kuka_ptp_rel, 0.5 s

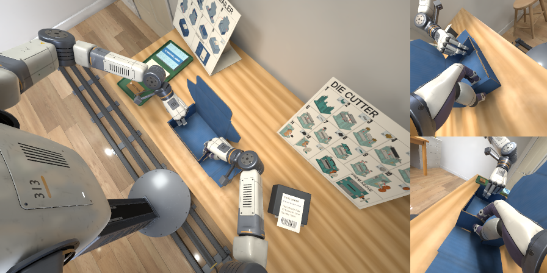R joints 44 38 -74 80 117 -57 -73, 424 -82 38, -28 26 -93, -1 96 27, 0, tips 18 43 122, 26 53 126, 6 55 126, -10 43 56, -22 42 51. L joints 46 47 -79 99 87 -46 -54, 423 122 37, 2 0 -100, 3 100 0, 10, tips 16 -31 124, 22 -56 123, 6 -56 122, -10 -43 51, -22 -42 51. Torso joints 801. Base. Camera 345 -238 798, 15 28 -95, 77 -64 -7

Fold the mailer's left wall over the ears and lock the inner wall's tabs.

R: PTP_REL {A1 0.05, A2 -0.05, A3 0.00, A4 -0.06, A5 0.01, A6 -0.05, A7 0.04}
R: GRIP(0.2)
L: PTP_REL {A1 -0.29, A2 -0.25, A3 -0.06, A4 -0.58, A5 0.11, A6 0.24, A7 -0.51}
L: GRIP(7.4)
L: SET_thumb({thumb_x -0.5, thumb_y -1.7, thumb_z -0.4})
L: SET_index({index_x 1.2, index_y -3.2, index_z 1.3})
L: SET_middle({middle_x 0.1, middle_y -0.7, middle_z 1.5})
L: SET_ring({ring_x -0.2, ring_y 1.5, ring_z 7.6})
L: SET_little({little_x 0.2, little_y 1.5, little_z 4.4})
